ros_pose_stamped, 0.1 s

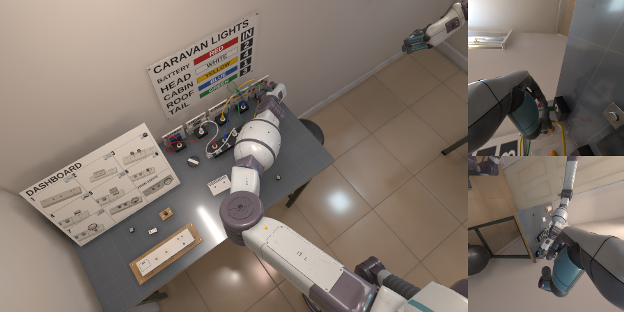R 710 -478 1121, 62 17 -77, -26 97 1, 8, tips 24 38 133, 26 79 135, 9 55 93. L 954 -64 854, 82 4 -57, -5 100 -1, 0, tips 24 -43 134, 27 -68 137, 9 -56 78. Base. Camera 366 462 1911, 34 -22 -92, -53 -85 0
right_pose: {position: {x: 0.7096, y: -0.4777, z: 1.1209}, orientation: {x: -0.123, y: 0.932, z: 0.048, w: 0.339}}
right_gripper: {position: 0.0082}
right_thumb: {thumb_x: 0.0244, thumb_y: 0.0380, thumb_z: 0.1332}
right_index: {index_x: 0.0261, index_y: 0.0788, index_z: 0.1351}
right_middle: {middle_x: 0.0087, middle_y: 0.0545, middle_z: 0.0931}
left_pose: {position: {x: 0.9544, y: -0.0643, z: 0.8538}, orientation: {x: -0.025, y: 0.887, z: 0.009, w: 0.461}}
left_gripper: {position: 0.0000}
left_thumb: {thumb_x: 0.0238, thumb_y: -0.0431, thumb_z: 0.1336}
left_index: {index_x: 0.0272, index_y: -0.0680, index_z: 0.1368}
left_middle: {middle_x: 0.0091, middle_y: -0.0556, middle_z: 0.0785}
base: {forward: 0.0000, left: 0.0000, turn_left: 0.000}

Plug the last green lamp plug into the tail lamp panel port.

right_pose: {position: {x: 0.7100, y: -0.4776, z: 1.1206}, orientation: {x: -0.123, y: 0.932, z: 0.048, w: 0.339}}
right_index: {index_x: 0.0260, index_y: 0.0793, index_z: 0.1352}
right_middle: {middle_x: 0.0087, middle_y: 0.0546, middle_z: 0.0932}
left_pose: {position: {x: 0.9549, y: -0.0634, z: 0.8488}, orientation: {x: -0.025, y: 0.887, z: 0.010, w: 0.460}}
left_gripper: {position: 0.0002}
left_thumb: {thumb_x: 0.0258, thumb_y: -0.0582, thumb_z: 0.1266}
left_index: {index_x: 0.0302, index_y: -0.0530, index_z: 0.1278}
left_middle: {middle_x: 0.0091, middle_y: -0.0555, middle_z: 0.0785}
